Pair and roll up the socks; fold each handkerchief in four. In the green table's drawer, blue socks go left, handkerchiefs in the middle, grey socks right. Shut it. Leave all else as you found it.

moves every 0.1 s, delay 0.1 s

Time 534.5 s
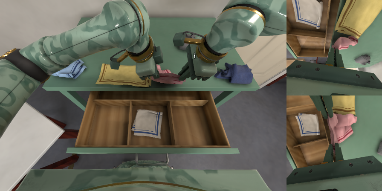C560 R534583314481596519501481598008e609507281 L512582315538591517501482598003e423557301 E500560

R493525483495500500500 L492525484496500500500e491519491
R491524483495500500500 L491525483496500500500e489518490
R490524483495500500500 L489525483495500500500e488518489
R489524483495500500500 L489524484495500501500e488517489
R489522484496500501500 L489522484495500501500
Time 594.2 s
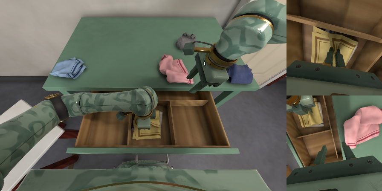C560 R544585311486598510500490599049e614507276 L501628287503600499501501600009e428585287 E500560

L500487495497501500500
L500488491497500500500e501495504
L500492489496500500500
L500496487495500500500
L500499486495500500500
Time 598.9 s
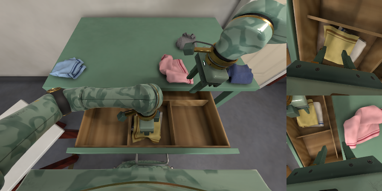C560 R544585311486598510500490599049e614507276 L503624280502599487501513599050e431583288 E500560

L500511503
L500507505502500500500
L500504507
L500502509503500500500
L500502510503500500500
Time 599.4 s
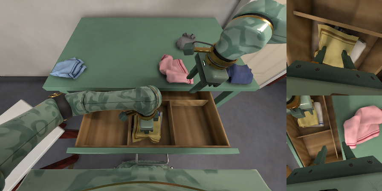C560 R544585311486598510500490599049e614508276 L503628283502599490501510599050e431585287 E500560

L500502509504500500500
L500502508504500500500
L500501505
hold
hold
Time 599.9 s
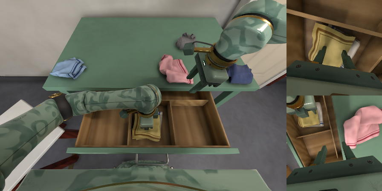C560 R544585311486598510500490599049e614507276 L503629287502600494501506600050e431585287 E500560

hold
L500496499
L500492498501500500500
L500486499
L500481499500499499503e500490507
L499475501501497499500e499485510
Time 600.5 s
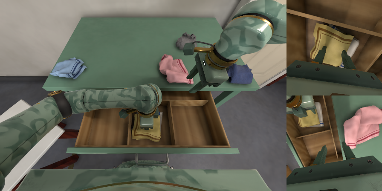C560 R544585311486598510500490599049e614507276 L503625287502600495501505600051e431582289 E500560

L498470503502495499500e498479514
L497465506502494499500e497473517
L496461509502493499504e496469518
L495461511502491498500
L495463512502490498504
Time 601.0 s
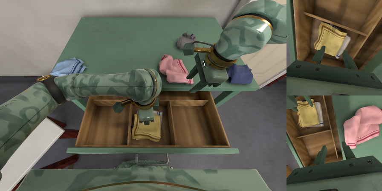C560 R544585311486599510500490599049e614508276 L502607290505600500490501599057e428567298 E500560

L495464515501489498500
L494466517501488498503
L493468519501487498500e491473506
L492469521500486499500e491476504
L494475518500489499500
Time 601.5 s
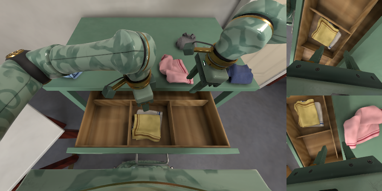C560 R544585311486598510500490599049e614507276 L499588299509600504468499595064e423551302 E500560

L495482514500492499500
L497491507500496499500
L499497502501499500503
hold
L500500499500500500500
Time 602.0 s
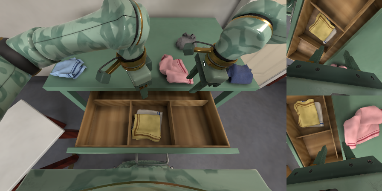C560 R544585311486599510500490599049e614508276 L497582304509599505458499591067e422547302 E500560

hold
L500500500
hold
hold
hold
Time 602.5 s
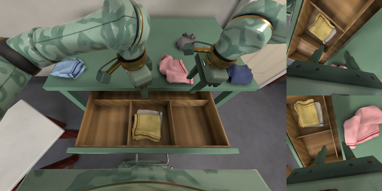C560 R544585311486598510500490599049e614508276 L497582304510599505458500591067e422548302 E500560

hold
R497499500500500501500
R494499500499499503500e502508502
R490499500498498505500e502514504
R486499501497497507500e502517506
R483498502496496508500e503521506
R482497503496496511500e503523505
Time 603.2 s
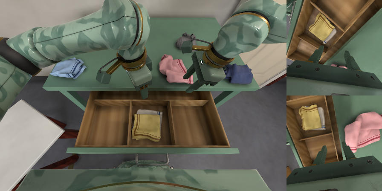C560 R539585312478597506497493600049e615515278 L497582304510599505458500591067e422548302 E500560

R481496504496497513500e506528503
R482494505495497515500e506533502
R485492507495497516500e506535500
R489490509495498518500e508537496
R493490511495500519500e508538493
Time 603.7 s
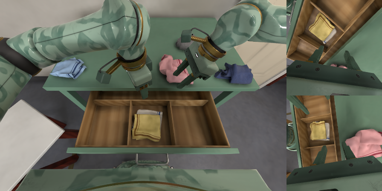C560 R530582315453588495492501600049e618532279 L497582304510599505458500591067e422548302 E500560

R500490514496502519500e509537489
R506490516497503519500e509536486 L500499499
R514491517498504519500e509535482
R520492517499505518500e508531480
R526493517500506517500e508528478
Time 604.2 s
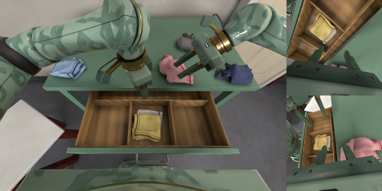C560 R533576323425566493495505600049e623550271 L497582304510599505458500591067e422547302 E500560

R530496516500507516500e508524478
R534498515501508514500e508521477
R535498512502508512500e507517478
R535498510502508510500e506513479
R533499508502507508500e505510481
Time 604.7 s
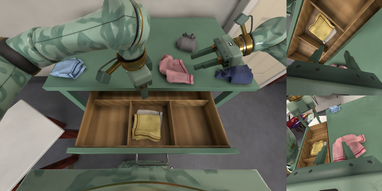C560 R549575330411546504506503600049e626559261 L497582304510599505458500591067e422547302 E500560

R529500505502506506500e504507484
R524500504502505505500e504505486
R518500502502504504500e503504490
R512500501501503502500e502503493
R506499500501501501500
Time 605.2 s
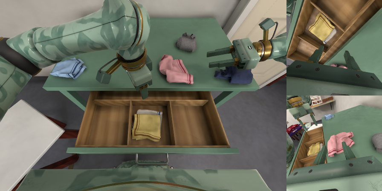C560 R565575333408535516517501598049e628563253 L497582304510599505458500591067e422548302 E500560

R502499500
R500500500500500500500
hold
R500499499
hold
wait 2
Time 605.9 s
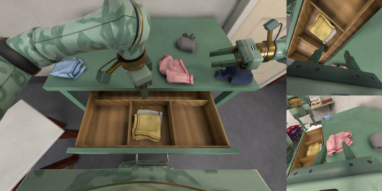C560 R566575333408534517518500598049e629563253 L497582304510599505458500591067e422547302 E500560

hold
L505498506501497499500
L510496514502494497500
R500499499 L516495521503491496500
L520495526504488495503
L522494529504486494500e517505502
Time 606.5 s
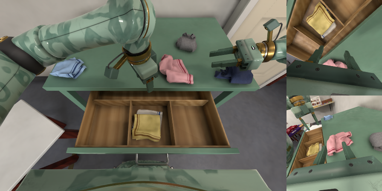C560 R566575333408534517518500598049e629563252 L503580312514599510447499585070e426547303 E500560

L521495530505486494500
L520496529505486494500
L520497529505486494503
L519498528506486494500
L517499528506486494500
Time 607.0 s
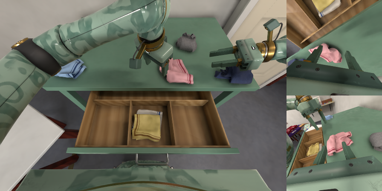C560 R566575333408534517518500598049e629563252 L514579328519595523427499568073e435549304 E500560

L517500529506486495500e518508499
L517501529507487496500
L517502528508487496500
L516503527508486496503
L514504526507486496500
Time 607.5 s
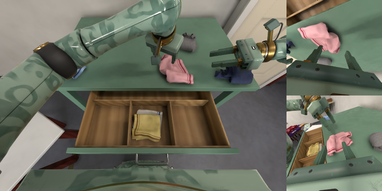C560 R566574333408534517518500598049e629563252 L523580343519590538412498547075e446552303 E500560

L512504524507487496500
L509504521506489496500
L507505519505491497500
L505508517504493498500
L504510515503495499500
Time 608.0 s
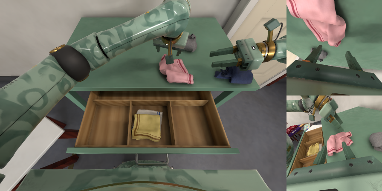C560 R566574333408534517518500598049e629563252 L528583355515586549404499530076e454553302 E500560

L503511512503497499500
L503511511502497499500
L502510508502498500500
L501507504501499500500
L499504502501499500500
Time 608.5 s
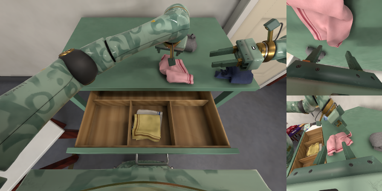C560 R566574333408534517518500598049e629563252 L529588360513584553403499525076e457554301 E500560

hold
hold
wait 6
L501502501
L501506503
L502510505
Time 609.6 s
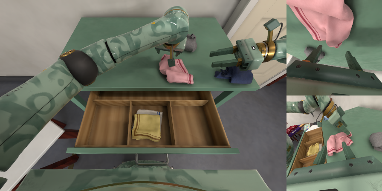C560 R566574333408534517518500598049e629563252 L529589361513584553403499525076e457555301 E500560

L502513506
L502514506
L502513507
L502510505
L502507503
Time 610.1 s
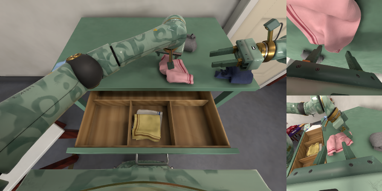C560 R566574333408534517518500598049e629563252 L530597365513584553403499524076e461557299 E500560

L501504501
hold
hold
hold
L499499500500500500460
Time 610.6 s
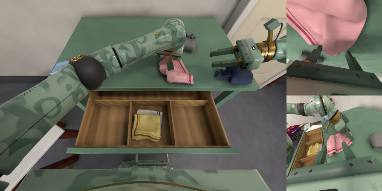C560 R566574333408534517518500598049e629563252 L531598365513584553403499525076e461557299 E500560

L499499500500500500460
L500499500500500500463
hold
L500499499
hold
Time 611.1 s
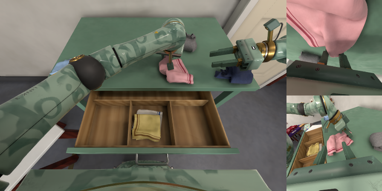C560 R566574333408534517518500598049e629563252 L531598365513584553403499525030e461557299 E500560

L499499499500500500490
L500499500500500500490
L500500500500500500490
L500499499500500500490
L500499499500500500495
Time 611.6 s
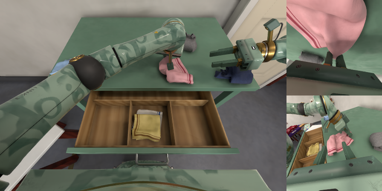C560 R566574333408534517518500598049e629563252 L531598365513584553403499525010e461557299 E500560

L500499500500500500495
hold
hold
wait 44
L499494498500501500500
R499499500 L499487497500503500500
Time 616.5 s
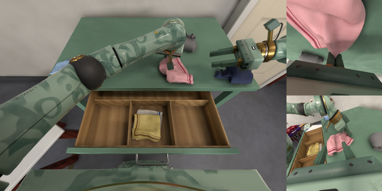C560 R566574333408534517518500598049e629563252 L531598365513584553403499525003e461557299 E500560

L498479497499504500500
R499499499500500500497 L497474496498505500500
R499498499 L495471495498505500500
L494471495498506501500
R498498500 L494470494498509502500
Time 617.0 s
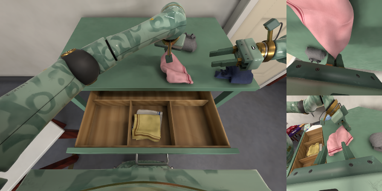C560 R566574333408534517518500598046e629563253 L529586363517585550406500533003e457552301 E500560

R498497499 L492468493497512502500e488483506
R498497499 L490466491496513502500
R498496499500500501497 L488465490496513502500
R498496500 L487466490497513502500
R498496500 L485467490497512502500
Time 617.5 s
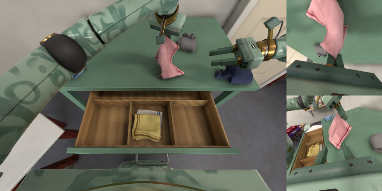C560 R565573333407533517518500598043e628563253 L524569359524588540415499553003e450544304 E500560

R498496499 L483468489496513502500
R498495499 L482470489496513503500
R497495500501500501500 L481473489496513503500
R494495500501500501497 L481477489497513503500
R490493499500500501500 L478479488497514503500
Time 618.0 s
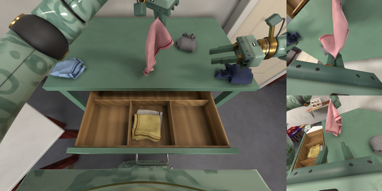C560 R563571333407532517518500598043e628563253 L515553353528592529430499572003e442535305 E500560

R485491499500499502500 L475480487497515503500
R479491499 L472482488498515503500
R475491500501499502500 L471484488498514504500
R474491499 L470485488498514504500
R473491499500499501497 L471487488498515503500
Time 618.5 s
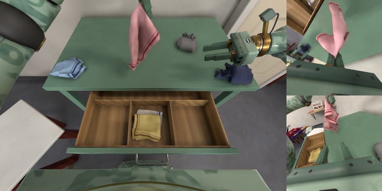C560 R553567333406530515516500599040e626565257 L501543347529594518452498588003e431530305 E500560

R474491499500499502497 L473489489497515503500
R476492500501499502500 L475492490497514504500
R480493500 L480495491498511503500
R482494499500499501500 L482496492499508502500
R483495499 L483497494499506502500
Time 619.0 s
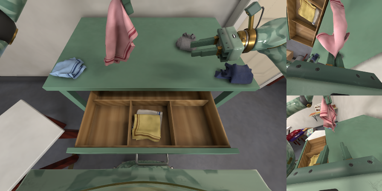C560 R541563333405528514515500599037e622567262 L489539342527596508474499596003e424526303 E500560

R484496499 L485498494499505502500
R485496499500499501500 L487498494500505502500
R487496500 L488498495500505501500
R490497500 L491499496499505501500
R493498499500500501500 L494499497
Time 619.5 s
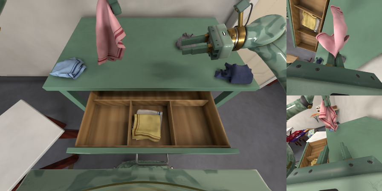C560 R532561334404527512513500599037e618569266 L481538339525597505484499599003e417525301 E500560

R496499499 L497499498500502501500
hold
hold
hold
hold
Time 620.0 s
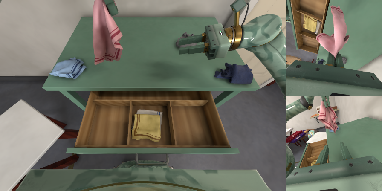C560 R531561333404526512513501599037e618570267 L480538339524597504487499599003e416524301 E500560

hold
hold
hold
hold
hold
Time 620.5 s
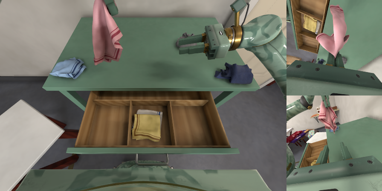C560 R531561333404526512513500599037e618570267 L480538339524597504487500599003e416524301 E500560

hold
hold
hold
hold
hold
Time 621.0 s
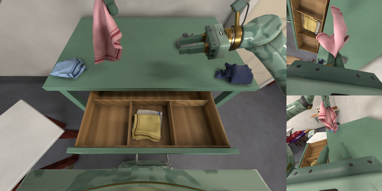C560 R531561333404526512513500599037e618570267 L480538339524597504487500599003e416524301 E500560

hold
hold
hold
hold
hold
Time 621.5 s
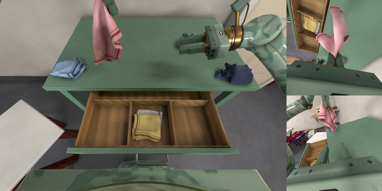C560 R531561333404526512513500599037e618570267 L480538339524597504487500599003e416524301 E500560

hold
hold
hold
hold
hold
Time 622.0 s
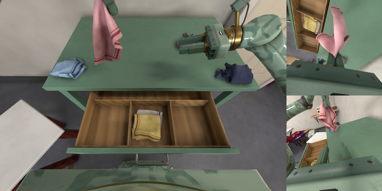C560 R531561333404526512513500599037e618570267 L480538339524597504487500599003e416524301 E500560

hold
hold
hold
hold
hold
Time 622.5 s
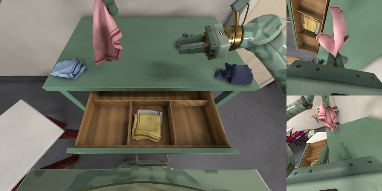C560 R531561333404526512513500599037e618570267 L480538339524597504487500599003e416524301 E500560

hold
hold
hold
hold
hold
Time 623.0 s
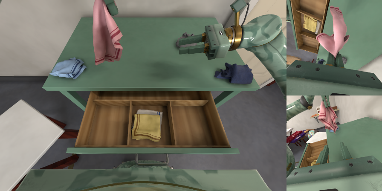C560 R531561333404526512513500599037e618570267 L480538339524597504487500599003e416524301 E500560

hold
hold
hold
hold
hold
hold
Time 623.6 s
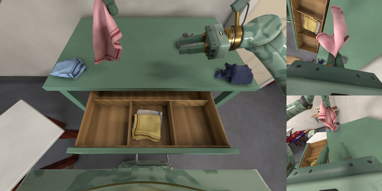C560 R531561333404526512513500599037e618570267 L480538339524597504487500599003e416524301 E500560

hold
hold
hold
hold
R497501500501500501500 L502499499
R493502501501500503497 L503498499
